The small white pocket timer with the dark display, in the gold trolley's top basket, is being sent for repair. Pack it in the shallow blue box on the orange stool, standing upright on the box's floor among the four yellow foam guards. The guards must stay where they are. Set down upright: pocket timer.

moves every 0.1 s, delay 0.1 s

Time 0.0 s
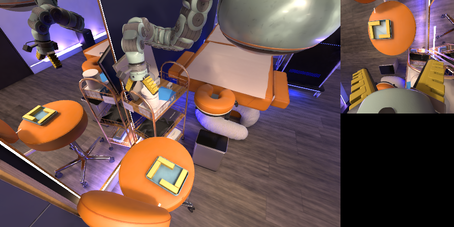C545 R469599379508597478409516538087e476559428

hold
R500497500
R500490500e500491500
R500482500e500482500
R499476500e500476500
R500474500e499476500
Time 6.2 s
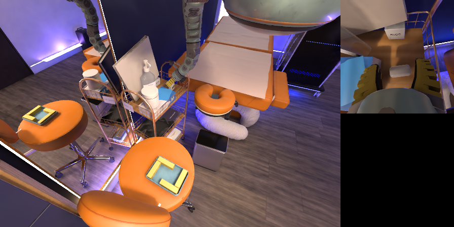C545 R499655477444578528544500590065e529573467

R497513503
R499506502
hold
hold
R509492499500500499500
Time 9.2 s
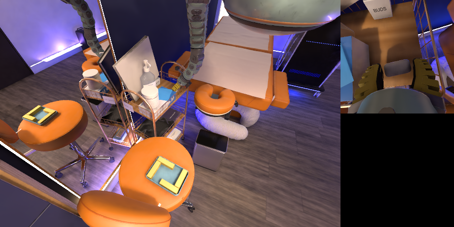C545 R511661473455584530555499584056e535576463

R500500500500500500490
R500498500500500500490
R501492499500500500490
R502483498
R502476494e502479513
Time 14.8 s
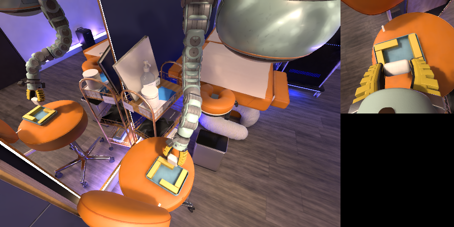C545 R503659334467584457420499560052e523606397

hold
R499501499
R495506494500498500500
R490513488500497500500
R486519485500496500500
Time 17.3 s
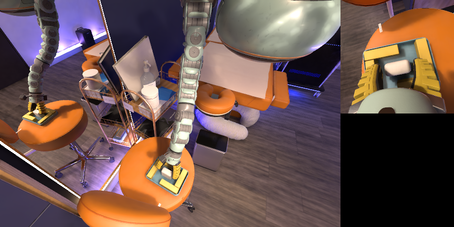C545 R496675325471584455416500554061e518606381

R504475509
R507472510500500501526
R509471515
R512470517
R513471519
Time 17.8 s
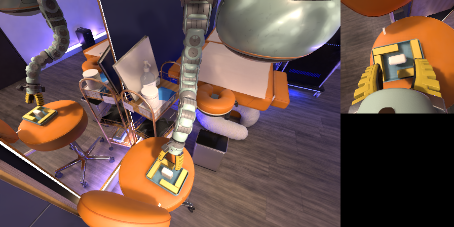C545 R499661331470584454416499554064e520606393

R513475519
R509484514
R504493506
hold
hold
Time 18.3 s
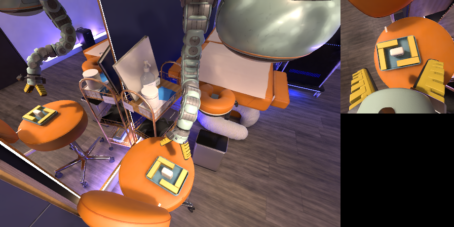C545 R504652337470584454416499554087e522604403

hold
hold
hold
hold
hold
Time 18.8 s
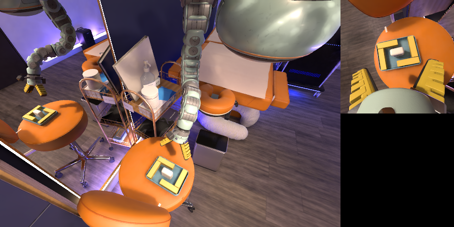C545 R504652337470584454416499554087e522604403

hold
hold
hold
hold
hold
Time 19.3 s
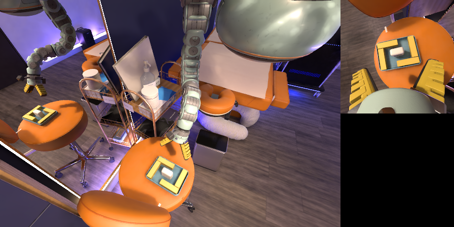C545 R504652337470584454416499554087e522604403

done
